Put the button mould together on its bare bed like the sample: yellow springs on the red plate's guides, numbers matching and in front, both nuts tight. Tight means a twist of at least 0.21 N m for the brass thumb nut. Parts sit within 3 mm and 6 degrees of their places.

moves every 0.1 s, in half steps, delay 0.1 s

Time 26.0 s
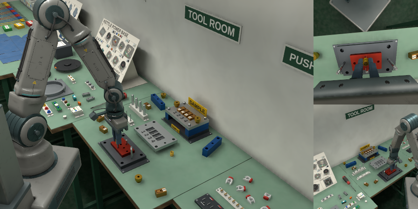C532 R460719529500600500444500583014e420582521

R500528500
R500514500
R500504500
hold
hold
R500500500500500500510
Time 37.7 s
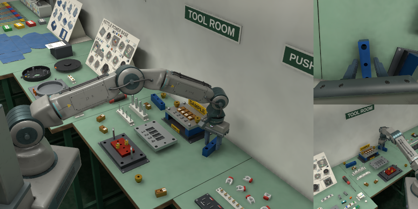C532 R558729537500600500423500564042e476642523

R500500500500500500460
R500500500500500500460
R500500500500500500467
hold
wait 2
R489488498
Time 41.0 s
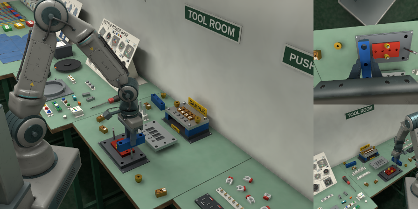C532 R475708516499600500444500583023e422581513

R500536500
R502540499501500497500
R500540500
R499538498500500500500
R500536500
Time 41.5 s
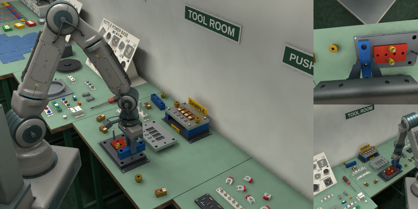C532 R475719516500600500444500583023e430585517

R500526500
R500514500
hold
hold
R500502500500500500511
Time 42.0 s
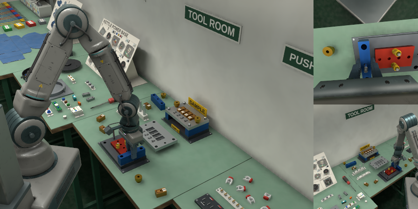C532 R475724516500600500444500583023e434587518

hold
hold
hold
hold
hold
R500492500
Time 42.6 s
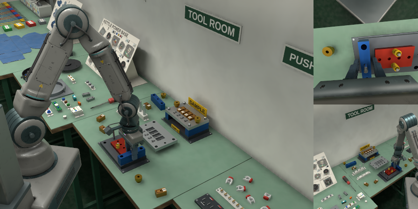C532 R475724516500600500444500583034e434588518

R500482500
R500466500
R501454504500498500500e458478499
R506442527500490500500
R512438557500480500500
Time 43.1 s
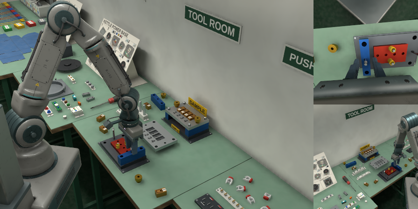C532 R476714519500600500442500581034e425583517

R519452581500470500500
R524470595500464500508
R525484604500460500500
R524492607500458500500
R524496607500458500500
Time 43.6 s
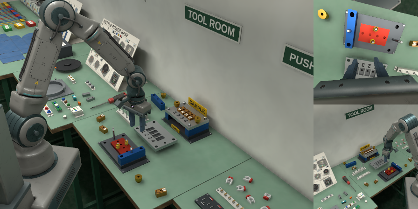C532 R482706544500600500418500557042e423585524

R526500606500460500500
R525504604501460502500
R525506604503460501500
R526508606502460499500
R523510605502460499500
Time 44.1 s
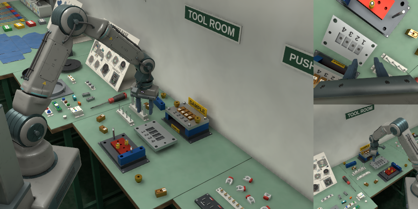C532 R489707573500600500403500523042e429594536

R523514605500460500500
R525516604500460500500
R525518604502460499500
R525520604502460499500
R524524602502460499500
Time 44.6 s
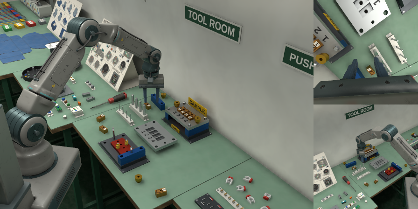C532 R495711601500600499401500485042e438611549

R524528600502462499500
R524532592503464501500
R521536580503468501500
R514534553502480499500
R508526529502490499500
